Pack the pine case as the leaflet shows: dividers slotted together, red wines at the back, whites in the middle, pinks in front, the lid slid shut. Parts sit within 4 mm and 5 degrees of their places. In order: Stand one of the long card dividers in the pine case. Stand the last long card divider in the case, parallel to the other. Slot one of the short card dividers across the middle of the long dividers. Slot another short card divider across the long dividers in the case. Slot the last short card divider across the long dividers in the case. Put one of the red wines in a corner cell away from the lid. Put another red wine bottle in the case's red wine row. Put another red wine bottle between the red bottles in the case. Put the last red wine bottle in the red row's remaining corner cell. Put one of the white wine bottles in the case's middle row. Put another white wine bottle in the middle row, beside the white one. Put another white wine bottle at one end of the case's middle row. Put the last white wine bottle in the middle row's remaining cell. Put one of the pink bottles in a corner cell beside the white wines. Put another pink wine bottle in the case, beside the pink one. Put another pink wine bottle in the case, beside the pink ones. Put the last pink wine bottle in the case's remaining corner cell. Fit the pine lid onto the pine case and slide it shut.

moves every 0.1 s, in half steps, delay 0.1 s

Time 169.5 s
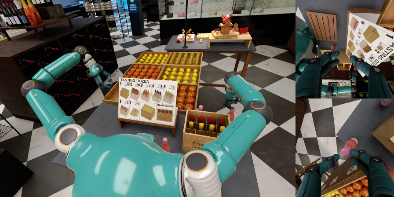C538 R620671435530594515416534457025t500478645i512521647m488521647e593611352 L431620445547587484531501595026t500522646i512479647m488479647e362586393

hold
hold
hold
R511518504t500495500i500505500m500505500
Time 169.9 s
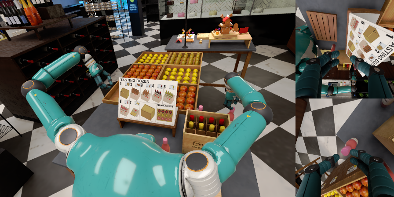C538 R620672435530594515416534457025t500478645i512521647m488521647e593611352 L430620445547587484531500595026t500522646i512479647m488479647e362585393

R518536507
R514546507
R506542504
R500526500
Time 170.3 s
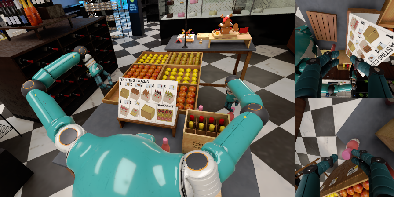C538 R623678436530594515416534457034t500474645i512525647m488525647e592615354 L431620445547587484531500595026t500522646i512479647m488479647e362585393

hold
hold
hold
R500502500t500504500i500496500m500496500
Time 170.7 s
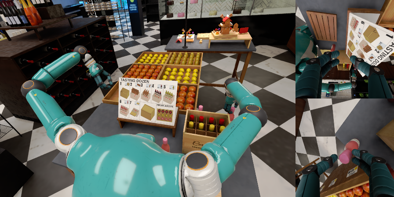C538 R623681436530594515416534457035t500473645i512526647m488525647e592617354 L430620445547587484531500595026t500522646i512479647m488479647e362585393

Ri500495500m500495500
Rt500504500i500495500m500495500
Rt500504500i500495500m500495500
Rt500504500i500495500m500495500
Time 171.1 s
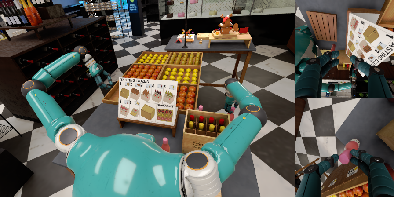C538 R623681436530594515416534457025t500478645i512520647m488520647e592617354 L430620445547587484531500595026t500522646i512479647m488479647e362585393

Rt500504500i500495500m500495500
Rt500504499i500497499m500497499
Rt500514495i500489496m500489496
Rt500524489i500482492m500482492
Rt500526487i500480491m500480491
R500496500t500527487i500479491m500479491
R500484500t500526487
R501470502t500525488m500478491
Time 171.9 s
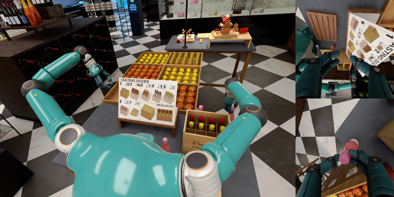C538 R623681436530594515416533457019t500482644i512518646m488518646e592617354 L431620445547587484531500595026t500522646i512479647m488479647e362585393

R501454502t500523489i500478491
R499446498
R499462498
hold
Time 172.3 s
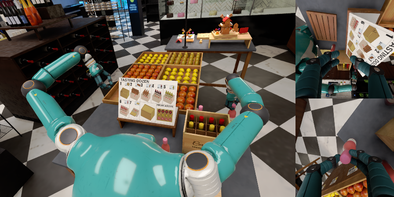C538 R623672436530594515416534457018t500483644i512518647m488518646e592612353 L431620445547587484531500595026t500522646i512479647m488479647e361585393

hold
R499498503
hold
R497492499
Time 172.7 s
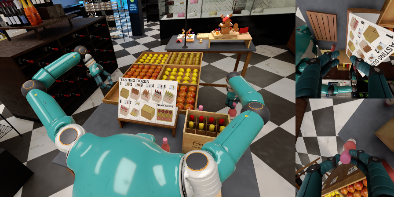C538 R623672436530594515416534457018t500483644i512518647m488518646e592612354 L431620445547587484531500595026t500522646i512479647m488479647e362585393

R494472492500506500500
R489444485500514500500
R483414477500520500500e501450487
R477396471499524503500e498442486
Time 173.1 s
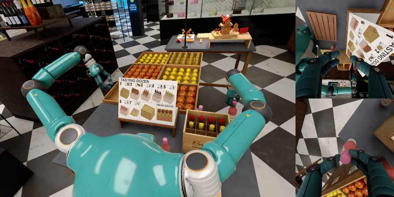C538 R621663434531594513414534463018t500483644i512518647m488518646e593606351 L431620445547587484531500595026t500522646i512479647m488479647e362585393

R475386467499528503500e494442487
R473390464497532503500e492448492
R469390459499538503500e491446489
R462398451499544503500e492450486
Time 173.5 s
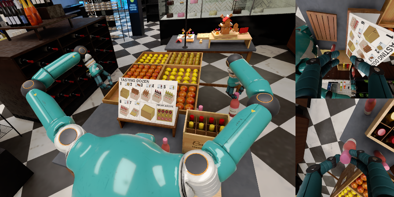C538 R616639426531595506407532483018t500483644i512518647m488518646e592594349 L431620445547587484531500595026t500522646i512479647m488479647e362585393

R453412437500556504500e498458479
R446438425498566505500e502462469
R444462422500568504500e504456459
R444482422501570506500e505454450
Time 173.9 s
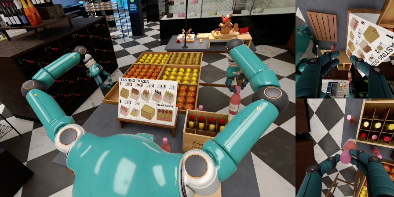C538 R605623411528596493407529524018t500483644i512518647m488518647e592584341 L431620445547587484531500595026t500522646i512479647m488479647e362585393

R444494420502572506500e507456445
R444500420502570506500e509468446
R449500428502562506500e513484449
R459498439502552506500t500522490i500477490e511488454
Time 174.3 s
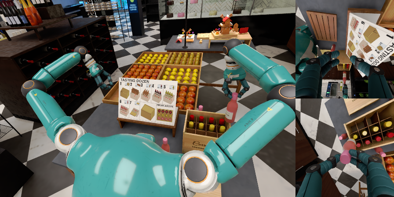C538 R593622394518597484431524568018t500483644i512518647m488518647e594577329 L430620445547587484531500595026t500522646i512479647m488479647e362585393

R469504453500542504500e510498467
R475500467501530502500
R484498479501518502500
R490498487501510502500
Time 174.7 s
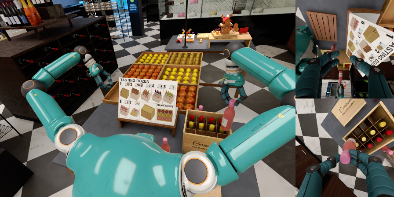C538 R587622385512597481450522584018t500483644i512518647m488518646e596577324 L431620445547587484531500595026t500522646i512479647m488479647e362585393

R495498493500506500500
R497498499498504501500
R500502500
R500504500
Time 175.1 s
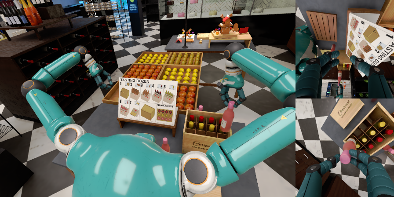C538 R586622383510598480455522587018t500483644i512518647m488518646e596577323 L431620445547587484531500595026t500522646i512479647m488479647e362585393

R499506498
R499506498
R500504500
R501502502
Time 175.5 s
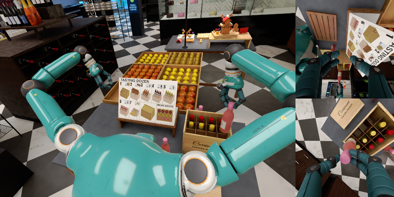C538 R586624383510597480455522587018t500483644i512518647m488518646e597578322 L431620445547587484531500595026t500522646i512479647m488479647e362585393

hold
hold
R497498499
hold
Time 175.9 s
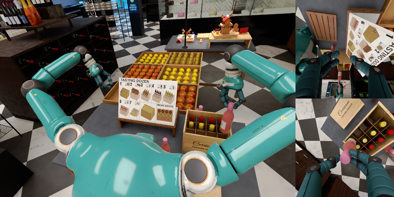C538 R586625383510597480455522587018t500483644i512518647m488518646e597578323 L431620445547587484531500595026t500522646i512479647m488479647e362585393

R500502500
R501526497m500477490
R500558496499500498500
R500584496
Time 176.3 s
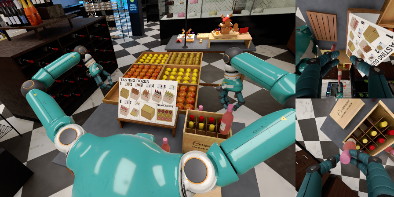C538 R586629382510597480455522587018t500483644i512518647m488518646e597579322 L430620445547587484531500595026t500522646i512479647m488479647e362585393

R501600497e510522502
R502606499
R500606500
R500606500
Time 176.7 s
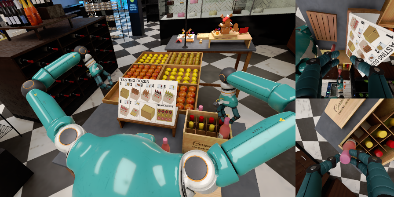C538 R586651382511597479455523586018t500483644i512518647m488518646e600584323 L431620445547587484531500595026t500522646i512479647m488479647e362585393

R500600500
R499586498
R499570498e502518514
R500550500
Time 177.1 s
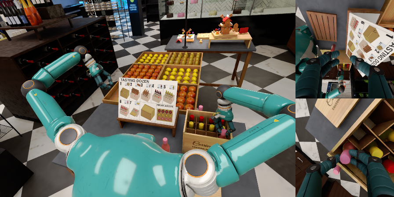C538 R586672382510597479455523587018t500483644i512518647m488518646e602592326 L431620445547587484531500595026t500522646i512479647m488479647e362585393

R500532500
R500514500
hold
R500498500
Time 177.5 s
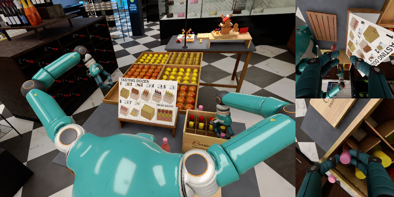C538 R586679382510597480455523587018t500483644i512518647m488518646e602594328 L431620445547587484531500595026t500522646i512479647m488479647e362585393

hold
hold
R500500500t500521491i500477489
R498502501
R498502501
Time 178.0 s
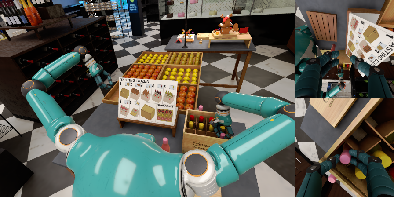C538 R586679382510597480455523587018t500483644i512518647m488518646e602594328 L431620445547587484531500595026t500522646i512479647m488479647e362585393

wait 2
R500500500t500511496i500488496m500488496
Rt500501500i500500501m500499500
Rt500499500i500502500m500502500
Rt500499500
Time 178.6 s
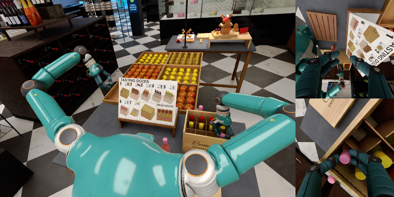C538 R586679382510597480455523587019t500481645i512518647m488518647e602594328 L431620445547587484531500595026t500522646i512479647m488479647e362585393

R500502500
hold
R501486502m500501500
R499458503t500501499
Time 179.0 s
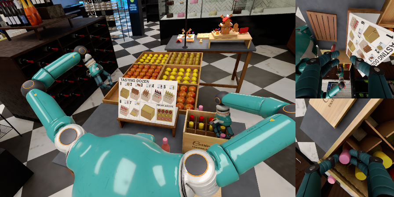C538 R586679382510597480455523587023t500479645i512519646m488519646e602595328 L431620445547587484531500595026t500522646i512479647m488479647e362585393

R502436506
R509430505503504501500i500501500m500501500
R533446501508512503500t500499501
R567472495514520507500t500498501m500501500
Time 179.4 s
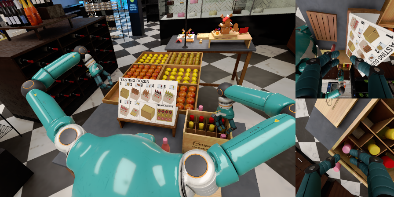C538 R587666383509598482457521588023t500480644i512520646m488520646e602591325 L430620445547587484531500595026t500522646i512479647m488479647e362585393

R593494488519524509500
R604504483523528508500e512506432
R588516486519524505500
R555530491514514503500
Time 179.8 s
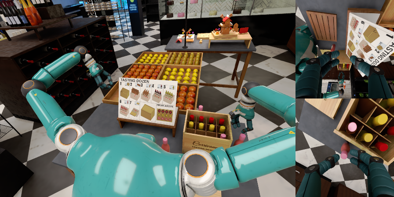C538 R609666381500600496476504597025t500479645i512521646m488521647e605592310 L431620444547587484531500595026t500522646i512479647m488479647e362585393

R527532497507506501500
hold
R500504500
hold
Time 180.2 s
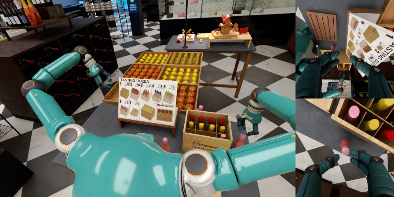C538 R613670381499600499478500598025t500479645i512521646m488521647e605594309 L431620445547587484531500595026t500522646i512479647m488479647e362585393

R500500500
R500512500t500495500i500505500m500505500
R499532503
R499548503
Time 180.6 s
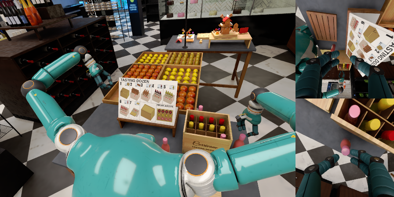C538 R612673381500600499478501598031t500475645i512524647m488524647e605595310 L430620445547587484531500595026t500522646i512479647m488479647e362585393

R499550503
R500538500502502499500
R500518500
hold
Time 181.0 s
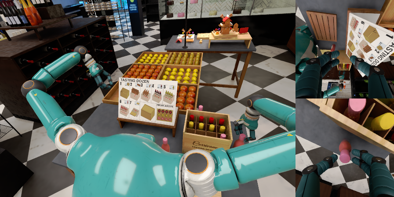C538 R612681381500600500479500598035t500474645i512525647m488526647e606597311 L431620445547587484531500595026t500522646i512479647m488479647e362585393

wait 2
Rt500504500i500495500m500495500
hold
R500500500i500495500m500495500
Rt500504500i500495500m500495500
